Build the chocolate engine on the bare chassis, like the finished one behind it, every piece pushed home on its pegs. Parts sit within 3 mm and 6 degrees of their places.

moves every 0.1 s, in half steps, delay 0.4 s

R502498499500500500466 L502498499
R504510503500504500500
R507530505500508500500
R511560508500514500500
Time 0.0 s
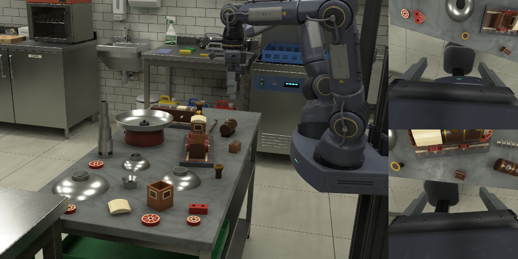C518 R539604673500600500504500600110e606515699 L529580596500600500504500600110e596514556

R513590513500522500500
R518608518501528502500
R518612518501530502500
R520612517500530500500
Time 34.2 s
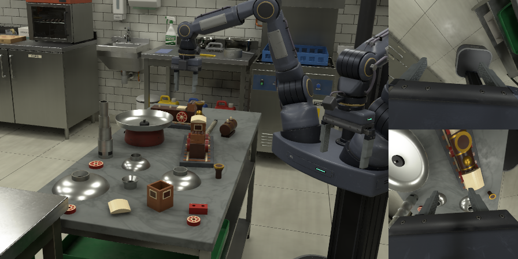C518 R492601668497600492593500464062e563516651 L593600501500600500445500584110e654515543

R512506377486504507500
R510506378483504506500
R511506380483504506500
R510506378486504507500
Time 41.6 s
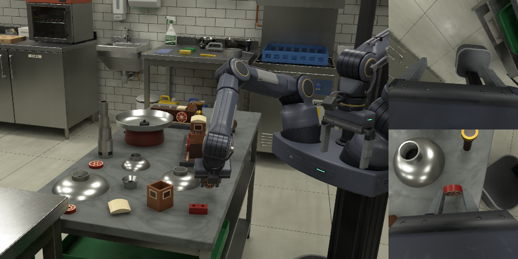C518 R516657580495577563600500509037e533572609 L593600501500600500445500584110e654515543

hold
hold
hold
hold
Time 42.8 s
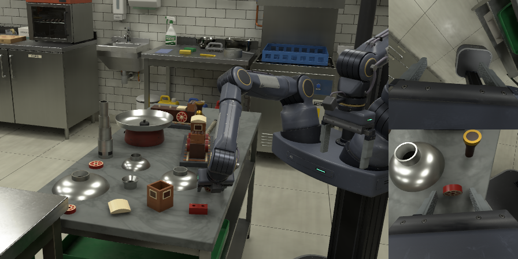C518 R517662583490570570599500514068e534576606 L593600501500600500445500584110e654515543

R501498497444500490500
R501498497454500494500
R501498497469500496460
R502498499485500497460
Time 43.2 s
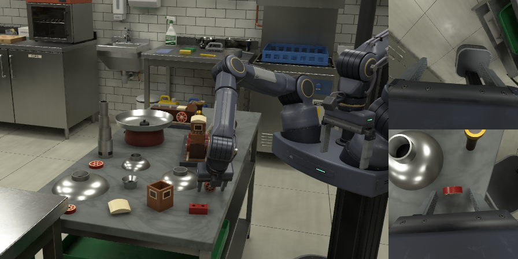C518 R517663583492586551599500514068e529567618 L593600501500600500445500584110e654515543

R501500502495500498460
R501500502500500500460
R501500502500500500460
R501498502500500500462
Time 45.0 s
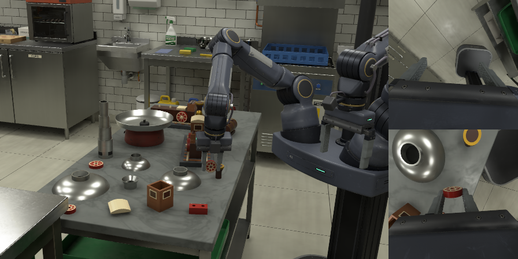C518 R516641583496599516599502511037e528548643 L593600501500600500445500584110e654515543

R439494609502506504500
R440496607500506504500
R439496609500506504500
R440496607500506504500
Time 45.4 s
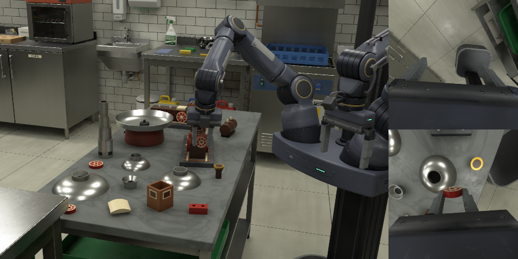C518 R506628600495599516600504506037e532539658 L593600501500600500445500584110e654515543

R438496608502506504500
R438496608502506504500
R442496610500504504500
R445496613500504504500
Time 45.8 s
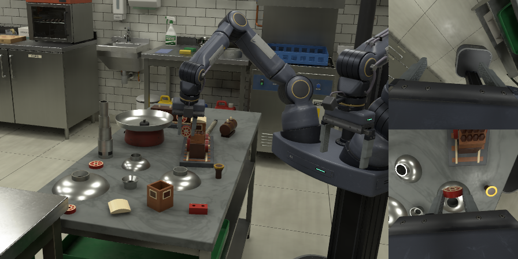C518 R493627623493598517600506502037e536536672 L593600501500600500445500584110e654515543

R452496614500506504500
R459496617502506504500
R465496621502506504500
R473494619499506503500
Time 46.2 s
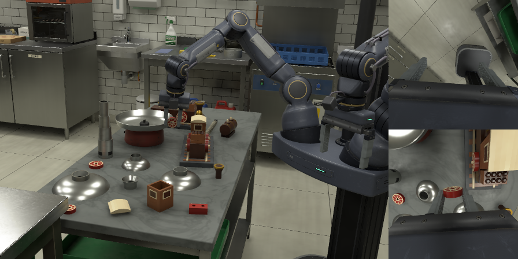C518 R479627647492598518600509498037e539536682 L593600501500600500445500584110e654515543

R478494621500506504500
R482496624500506504500
R484496623502506504500
R485496620502506504500
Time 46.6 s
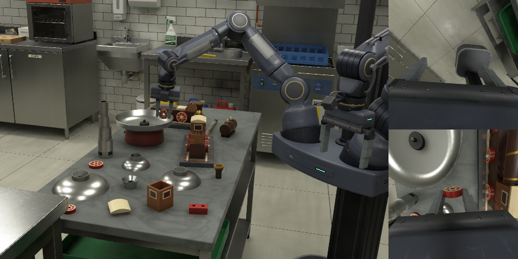C518 R470626672490598518599511494037e541537690 L593600501500600500445500584110e654515543

R484496623502506504500
R485496624502504504500
R485494620502504504500
R485498622500506504500
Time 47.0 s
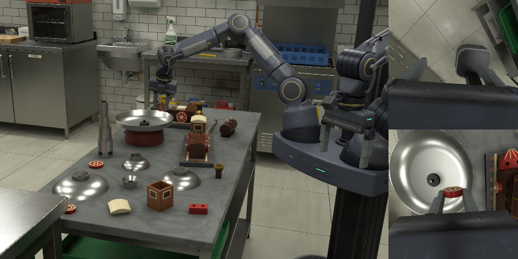C518 R465626698489598518598513489037e544540698 L593600501500600500445500584110e654515543

R485510617500506504500
R485526615502508504500
R488556591502508504500
R493586562503506505500
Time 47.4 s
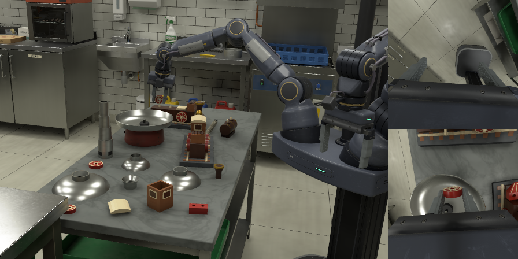C518 R461625725487597520598516486037e544546705 L593600501500600500445500584110e654515543

R497602530503506505500
R501602511502506504500
R504580507
R505552509
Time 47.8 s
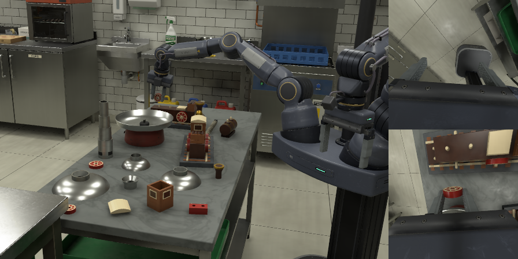C518 R458632749486597520596518480037e539561712 L593600501500600500445500584110e654515543

R505524506e495512498
hold
hold
hold
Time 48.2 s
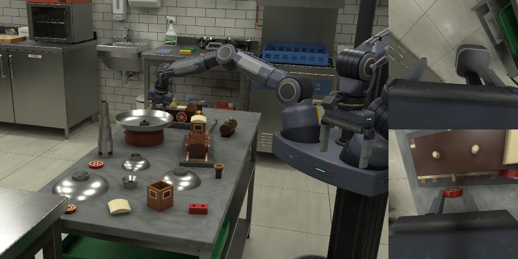C518 R457653754485596522595520477037e537573715 L593600501500600500445500584110e654515543

hold
hold
R502496499
hold
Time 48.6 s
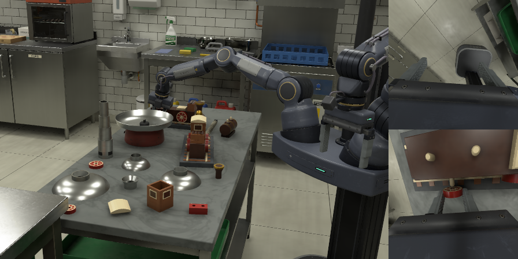C518 R458656755485596522595520477037e536574715 L593600501500600500445500584110e654515543

R503496496
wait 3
R504496504
R505496511
R507498514
R507498514
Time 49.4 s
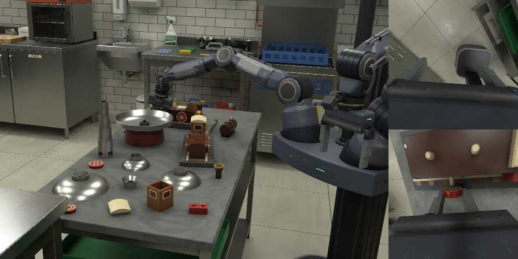C518 R458656754485596522595520477037e536574714 L593600501500600500445500584110e654515543

hold
hold
R502498499
hold
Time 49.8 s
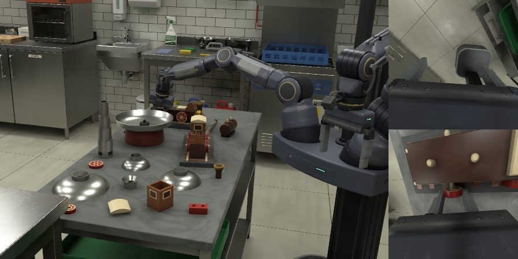C518 R458656757485596522595520477037e536575715 L593600501500600500445500584110e654515543

R503498501
R504496507
R505496515
R506498517
R505498515501500502515
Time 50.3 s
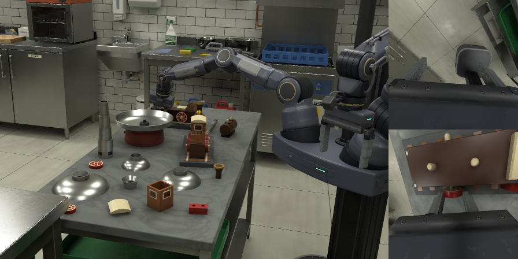C518 R459656757485596522595520477037e536575715 L593600501500600500445500584110e654515543

R505496511
hold
hold
hold
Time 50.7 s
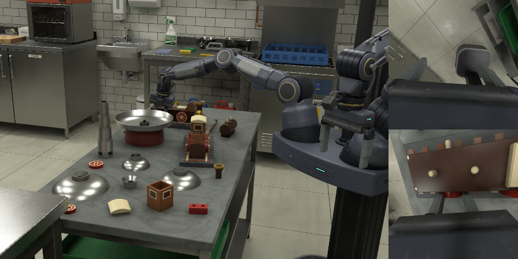C518 R459656760485596521595520477037e537577716 L593600501500600500445500584110e654515543

hold
hold
hold
hold
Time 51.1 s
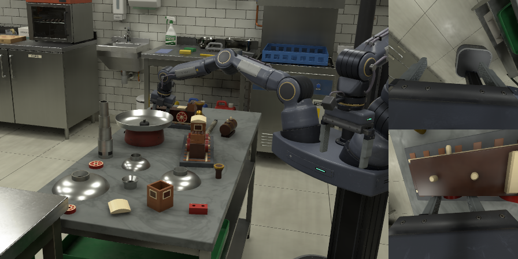C518 R460656761484596522595521477052e537577717 L593600501500600500445500584110e654515543

hold
hold
hold
R499484485
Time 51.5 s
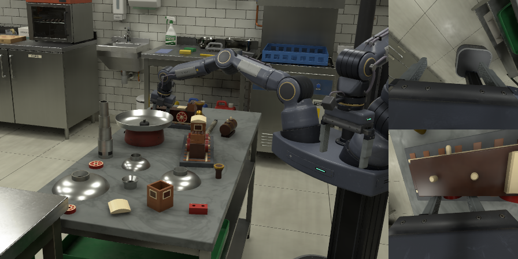C518 R460656761484596522595521477052e537577717 L593600501500600500445500584110e654515543

R495466473500500500528
R496434475
R500406482
R503392480500494500500
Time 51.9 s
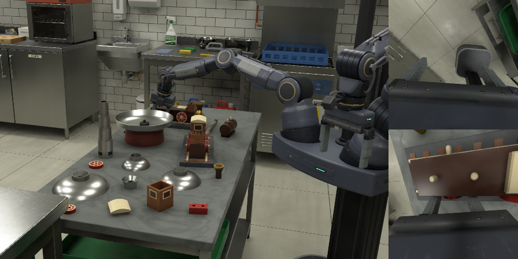C518 R460656761484596522595521477052e537577717 L593600501500600500445500584110e654515543

R504394464501486497500
R508416431503474496500
R510448401504464496500
R513476384504458496500
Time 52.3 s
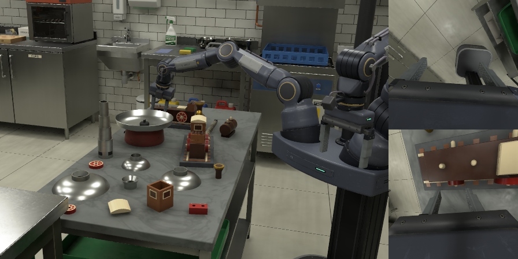C518 R459643757484596522595521477057e538568715 L593600501500600500445500584110e654515543

R513492379505454497500e522442469
R512500377505454497500e518452469
R512500377505454497500
R512502377506454499500
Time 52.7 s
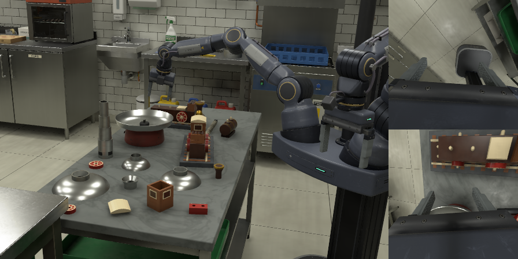C518 R460626743482596521598519495080e544552711 L593600501500600500445500584110e654515543

R514502376506454499500
R512500377506456499500
R510500378506456499500
R511502376507454501500
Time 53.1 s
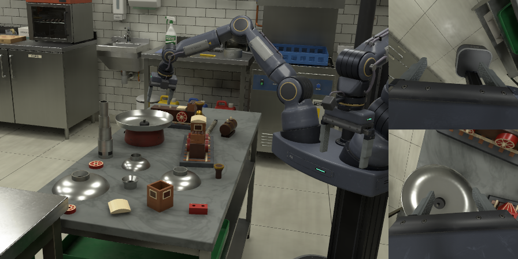C518 R462625717477596519594516530080e548541705 L593599501500600500445500584110e654515543

R513502379507454501500
R513502375505454502500
R511502376505454502500
R512502377506454504500
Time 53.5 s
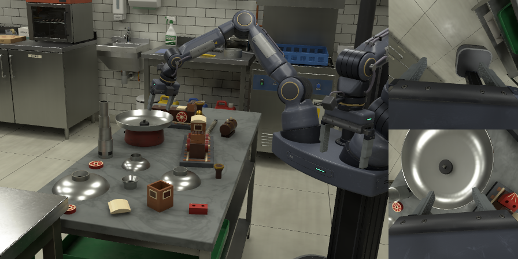C518 R464626689472595515578514561080e549537699 L593600501500600500445500584110e654515543

R512502377506456504500
R513500379504456504500
R512500377504456504500
R511502376503454505500
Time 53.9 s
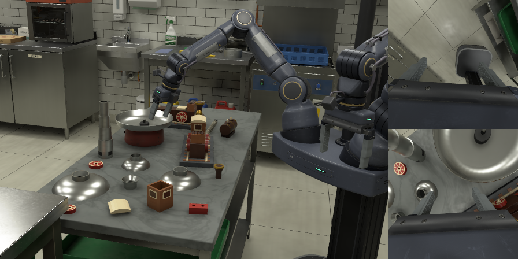C518 R466627663467594509553510584080e545536694 L593600501500600500445500584110e654515543

R512502377503456505500
R513502375504454507500
R514500376504454507500
R513500375501454506500
